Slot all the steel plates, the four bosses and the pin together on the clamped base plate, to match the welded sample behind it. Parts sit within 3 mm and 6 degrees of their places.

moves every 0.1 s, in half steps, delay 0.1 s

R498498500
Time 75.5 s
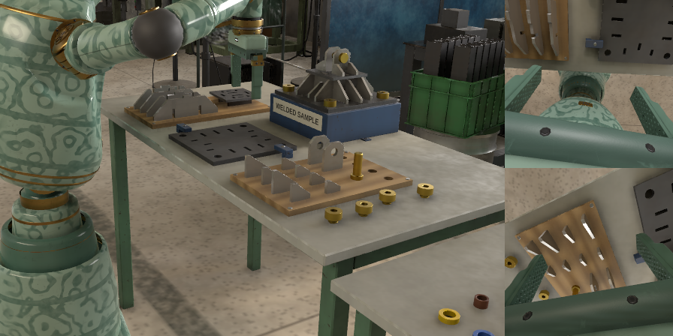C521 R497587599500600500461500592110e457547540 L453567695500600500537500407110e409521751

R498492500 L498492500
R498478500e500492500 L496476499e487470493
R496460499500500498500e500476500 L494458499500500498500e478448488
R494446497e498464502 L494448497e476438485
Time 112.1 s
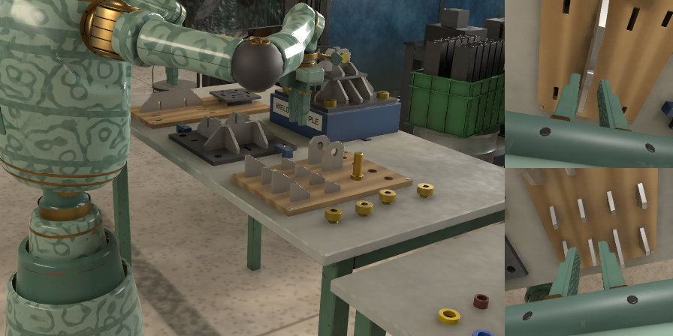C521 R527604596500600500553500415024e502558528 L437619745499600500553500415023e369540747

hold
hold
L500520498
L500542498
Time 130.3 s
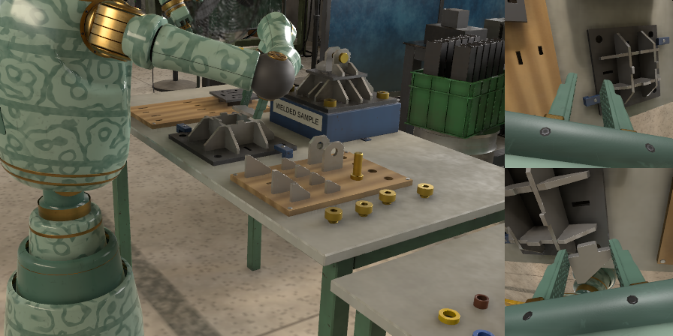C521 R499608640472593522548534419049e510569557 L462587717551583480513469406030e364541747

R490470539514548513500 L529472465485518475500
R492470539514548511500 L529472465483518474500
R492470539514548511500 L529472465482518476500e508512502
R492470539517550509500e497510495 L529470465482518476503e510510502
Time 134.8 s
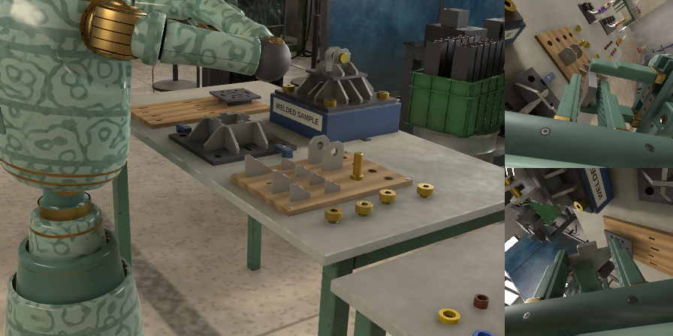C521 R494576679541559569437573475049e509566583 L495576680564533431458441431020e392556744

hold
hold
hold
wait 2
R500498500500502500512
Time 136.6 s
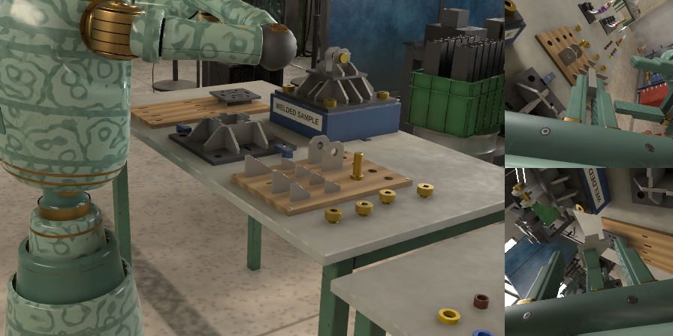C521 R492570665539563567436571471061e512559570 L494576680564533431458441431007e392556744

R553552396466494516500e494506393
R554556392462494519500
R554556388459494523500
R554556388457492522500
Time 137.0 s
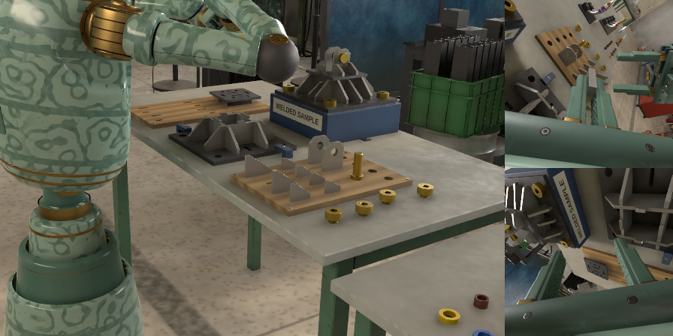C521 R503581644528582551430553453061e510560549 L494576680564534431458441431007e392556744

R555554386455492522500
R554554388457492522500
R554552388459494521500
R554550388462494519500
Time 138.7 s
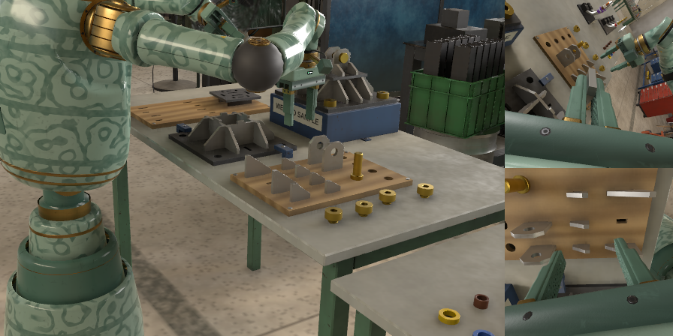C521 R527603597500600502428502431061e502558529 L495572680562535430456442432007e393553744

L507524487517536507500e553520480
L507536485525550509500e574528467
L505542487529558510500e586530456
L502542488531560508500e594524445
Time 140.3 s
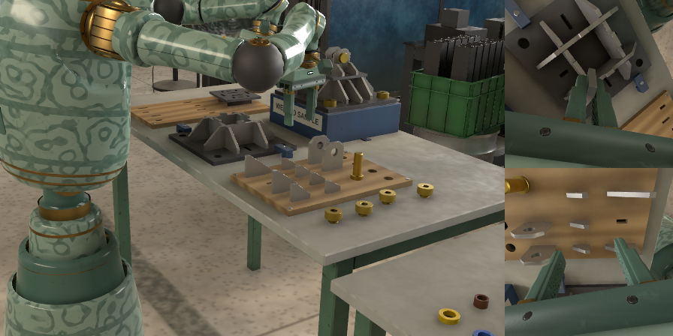C521 R527604597500600502428502431061e502558529 L499602677474594479409484539007e442557700

L510538502516564471500
L512540502514562468500
L512548500510562467500
L512558500506558469500
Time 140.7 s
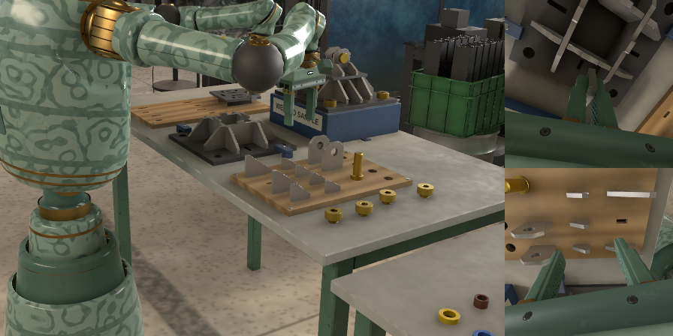C521 R527604597500600502428502431061e502558529 L501612677491600498434496575007e439566703

L508576500504536480500
L504592501502514492500
L502580500
L500556500
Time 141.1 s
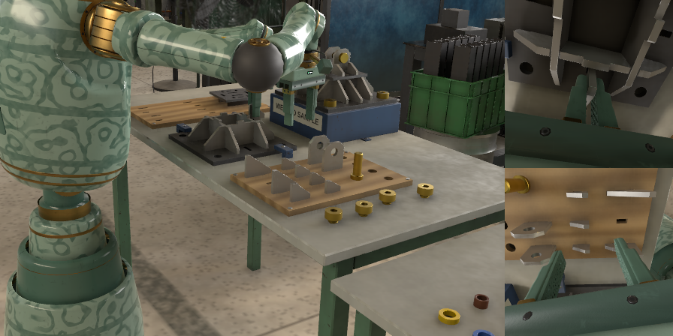C521 R528604597500600502428502431061e502558529 L503629677499600500447500585007e435579702

L498528500
hold
hold
hold
L494502501
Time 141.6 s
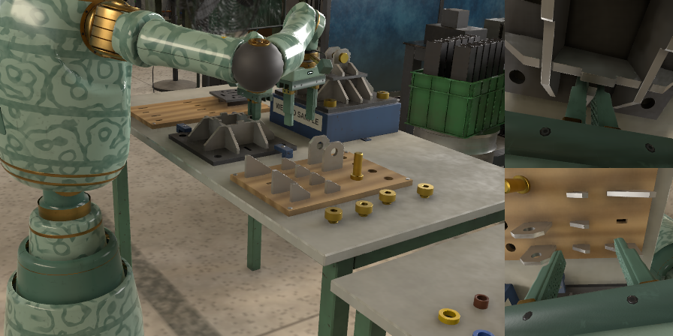C521 R527604597500600502428502431061e502558529 L502633677499600500447500585007e435581701

L490508500
L492510500
L496508499
L498504498
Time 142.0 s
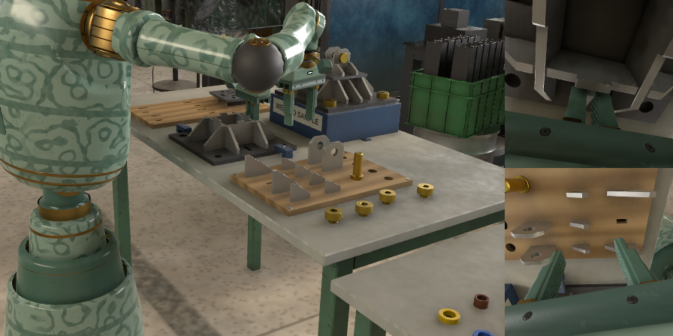C521 R527604597500600502428502431061e502558529 L501634678499600500447500585007e434582702

L501502496
L500500498
L498500502
L498502502
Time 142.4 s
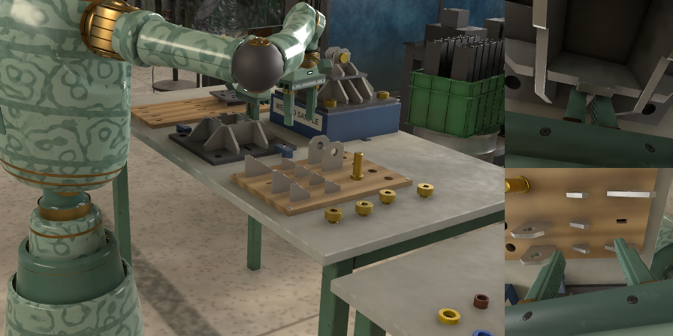C521 R527604597500600502428502431061e502558529 L501635677499600500447500585007e434583701

L500504500
L500508500
L500510500
hold
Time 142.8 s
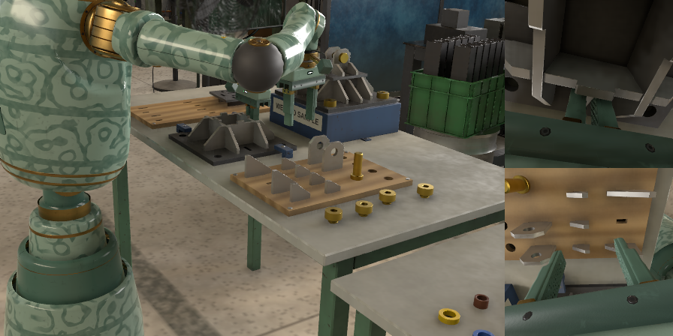C521 R527604597500600502428502431061e502558529 L501637677499600500447500585007e434584701

L500502500
hold
hold
L500498500500500500512
hold
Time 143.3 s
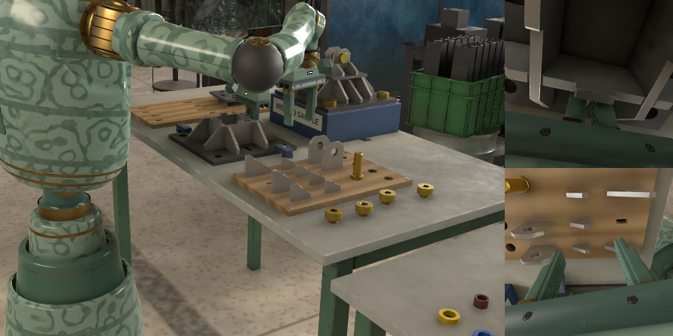C521 R527604597500600502428502431061e502558529 L501637677499600500447500585018e434584701

hold
hold
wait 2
R485506501500486500495 L498478500
R471514502498470500485 L498452500
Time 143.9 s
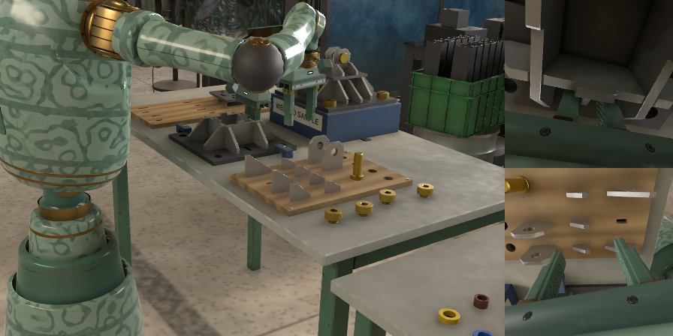C521 R527604597500600502430502428056e502559528 L501636677499600500447500585019e434583701

R461518503498454500500 L496428501
R458520504500442500490 L491418504
R458520504500434500500 L485420515
R459520502500430500489 L475428524
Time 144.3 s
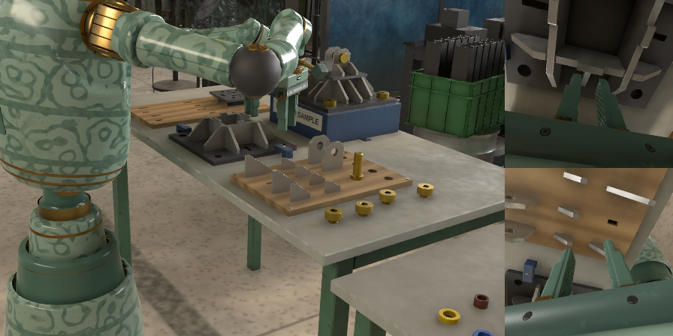C521 R518608598501600501464502407036e501561527 L500620679500600500447500585019e434575706

R459520502500430500500 L463438535
R460520505500428500500 L452446546
R460520505498430500500 L440458560
R458522504498430500500 L429468570502500502500
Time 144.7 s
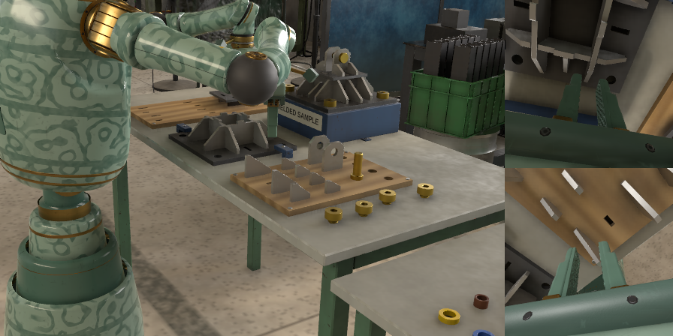C521 R510613599501600501515501401025e500565526 L491608688500600500447500585019e428569719

R458524504500436500500 L422478578
R463530503500444500500 L417488582
R475536501500462500500 L415494583e410504564
R487536502500482502500 L414500585
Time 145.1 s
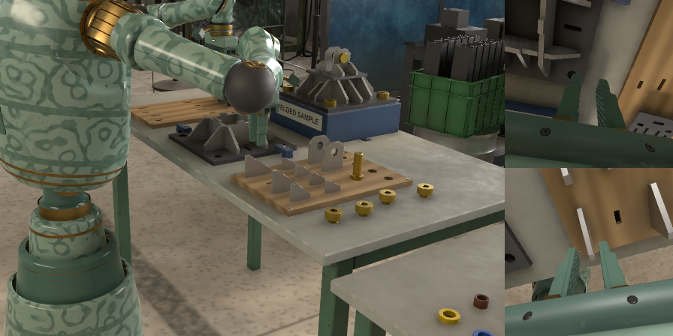C521 R503619599501600501552501415025e499569526 L474605704500600501447499585019e411567734

R494522499 L414500585
R498508498500500500500 L414500585
L414500585
R500498500 L414500585
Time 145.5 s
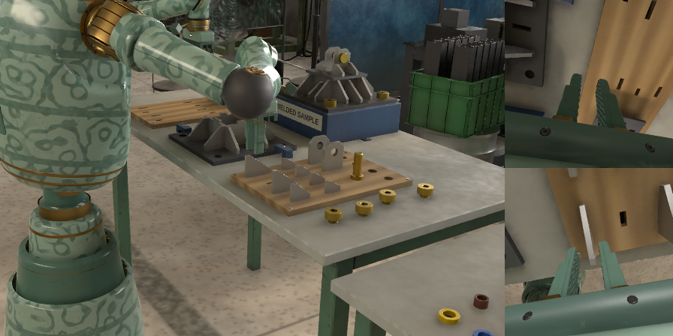C521 R502622599500600501554501416025e498570526 L456605722499600500447499585019e390567743

L419500580
L427500571
L445500554
L462498537
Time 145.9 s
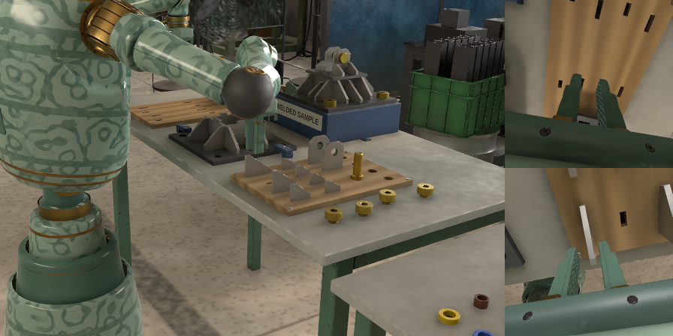C521 R502622599500600501554501416025e498570526 L441605737499600500447499585019e372566746

L480498520
L493500507500500500500
hold
hold
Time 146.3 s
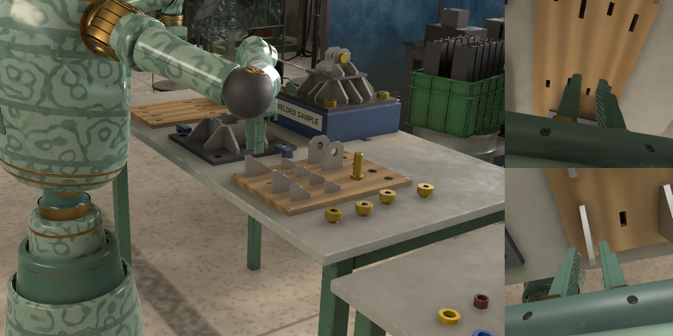C521 R502622599500600501554501416025e498570526 L439605739499600500447499585019e369566746

hold
hold
L500500498
hold
L500500498
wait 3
R498516500
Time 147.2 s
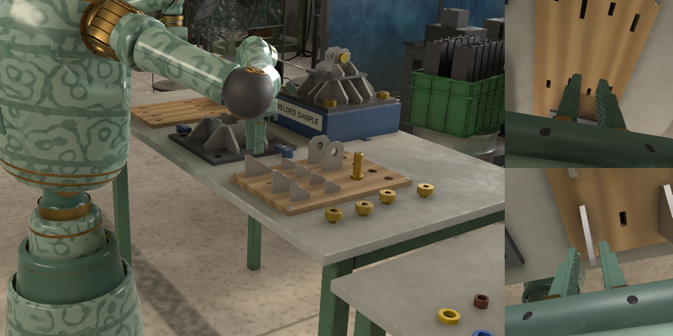C521 R502622599500600501554501416025e498570526 L439605739499600500447499585019e370566746

R498532500
R498540498500498500500
R500540498
R498538498
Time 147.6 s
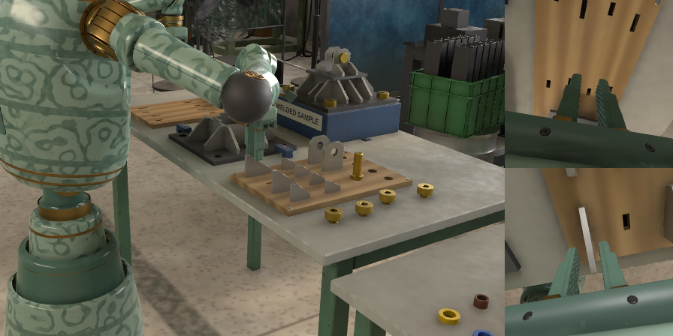C521 R502629599500600501554501416025e497574526 L439605739499600500447499585019e370566746

R498532500
R498520500
hold
hold
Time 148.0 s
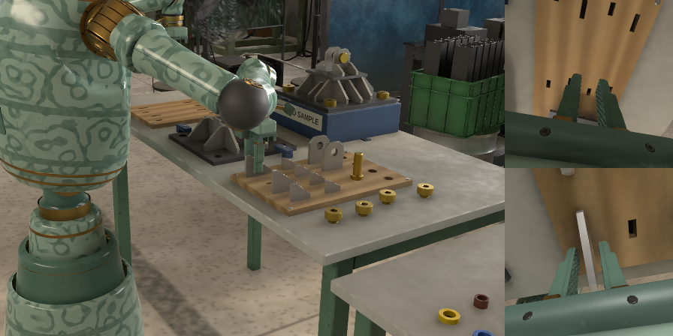C521 R502635599500600501554501416025e496576526 L439605739499600500447499585019e370566746

R500498500500500500475
hold
hold
hold
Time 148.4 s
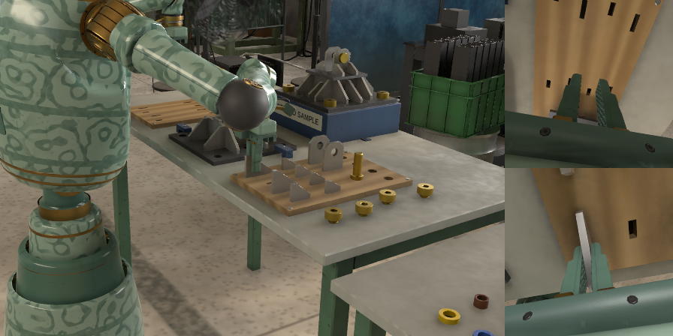C521 R502635599500600501554501416007e496576526 L439605739499600500447499585019e370566746

hold
hold
R500480500
R497462504500504500500
R495452517500522500500
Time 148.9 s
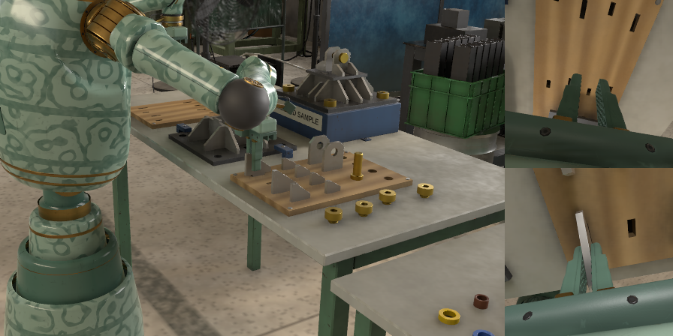C521 R502631600500600501553501415007e497574526 L439605739499600500447499585019e370566746

R489456537500542500500
R484462552500558498500
R483466558500568498500
R483470556500572498500
